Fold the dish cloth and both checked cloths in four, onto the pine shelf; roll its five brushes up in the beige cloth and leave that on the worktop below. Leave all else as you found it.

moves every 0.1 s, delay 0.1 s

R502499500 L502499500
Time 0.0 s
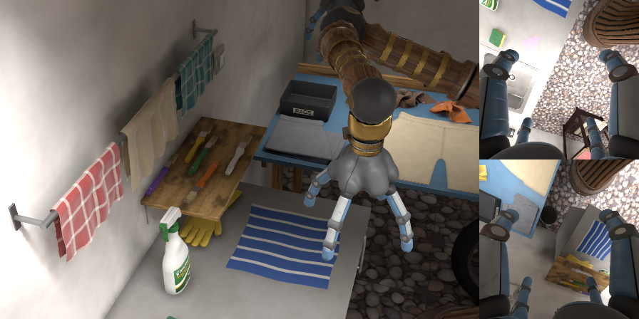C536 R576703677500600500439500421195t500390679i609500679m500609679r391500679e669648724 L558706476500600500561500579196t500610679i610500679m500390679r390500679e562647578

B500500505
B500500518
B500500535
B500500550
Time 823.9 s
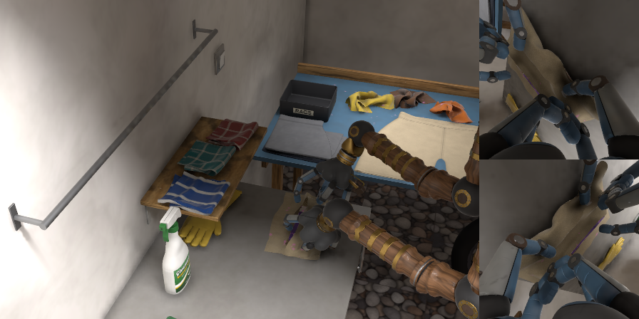C536 R559817616452585476413460529062t500478664i474500609m500560679r516500640e650749546 L550821585481581555586541470064t500524672i473500610m500440679r515500640e630754467

Lt500499498
Lt500503499
Lt500501498
Lt500500499
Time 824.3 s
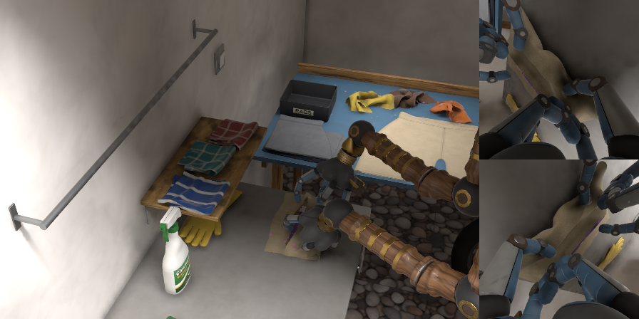C536 R559817616453585476413460529062t500478663i474500609m500560679r516500640e650749547 L550821585481581555586541470064t500524671i473500610m500440679r515500640e630754467

Lt500499501
Lt500500502
Lt500502503
hold
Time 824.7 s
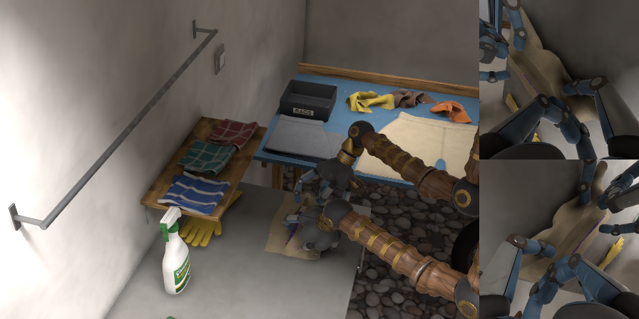C536 R559817616453585476413460529062t500478663i474500609m500560679r516500640e650749546 L550821585481581555586541470064t500524671i473500610m500440679r515500640e630754467

Lt500500499
Lt500499498
Lt500499497
Lt500500499
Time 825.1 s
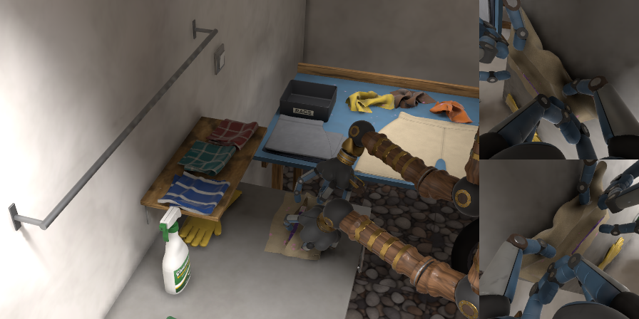C536 R559817616453585476413460529062t500478663i474500609m500560679r516500640e650749546 L550821585481581555586541470064t500524671i473500610m500440679r515500640e630754467

Lt500501502
Lt500502503
Lt500502503
Lt500502502
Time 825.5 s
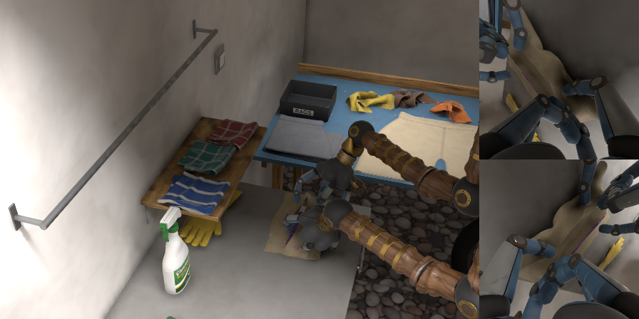C536 R559817616453585476413460529061t500479663i474500609m500560679r516500640e650749547 L550821585481581555586541470064t500524671i473500610m500440679r515500640e630754467

Lt500500499
Lt500499499
hold
hold
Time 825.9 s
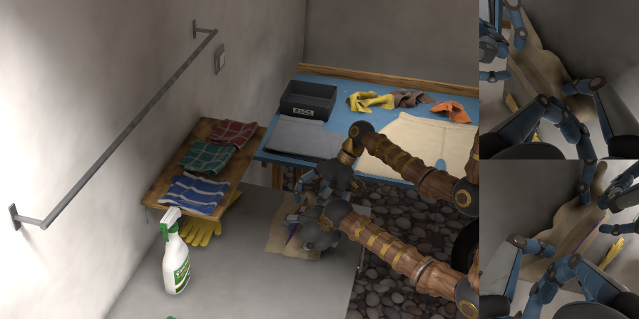C536 R559817616452585476413460529062t500478663i474500609m500560679r516500640e650749546 L550821585481581555586541470064t500524671i473500610m500440679r515500640e630754467

Lt500501501
R501500499 L500498499t500502502
R501496499 L500493499t500503503
R501493500 L501488498
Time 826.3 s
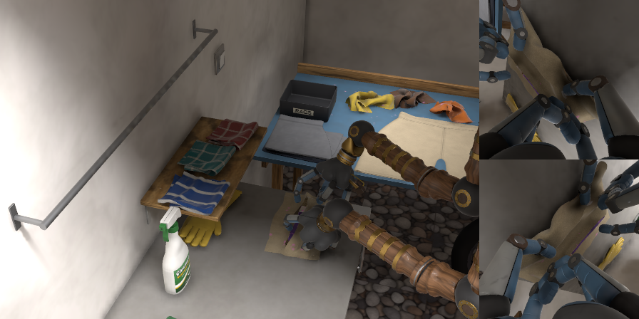C536 R559817616453585476413460529062t500478663i474500609m500560679r516500640e650749546 L550821585481581555586541470064t500524672i473500610m500440679r515500640e630754467

R501492500 L500489497499500499500t500499499
R501493500500500499500 L499492496499500497500t500498497
R500496500500501497500 L497495495498500495500t500499498
R500497502500501497500 L495497495497500494500
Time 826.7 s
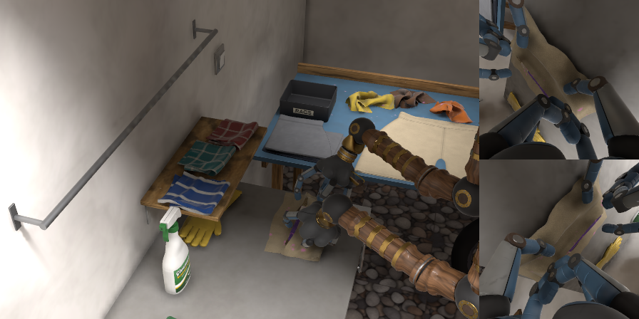C536 R559814616453585476413460529064t500476665i474500609m500560679r516500640e651749547 L550817585481582554587539470065t500525673i473500610m500440679r515500640e630754467

R500498503500500496500 L494498494497500493500t500501501
R499498505500500496500 L493499493497500492500t500501502
R499498506500501496500 L491499492497500492500t500502502
R499498506500501496500 L491499492496500492500
